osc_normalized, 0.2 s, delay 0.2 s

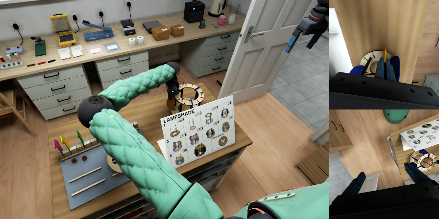R 630 -393 536, 0 0 -100, 0 100 0, 110. L 859 103 135, 0 0 -100, 99 -16 0, 3. Base. Camera 107 410 970, 61 -22 -76, -31 -95 3

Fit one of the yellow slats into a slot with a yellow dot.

[0.000, 0.000, 0.000, 0.000, 0.000, 0.000, -1.00, -0.006, -0.018, -0.024, 0.000, 0.000, 0.000, 1.00, 0.000, 0.000, 0.000]
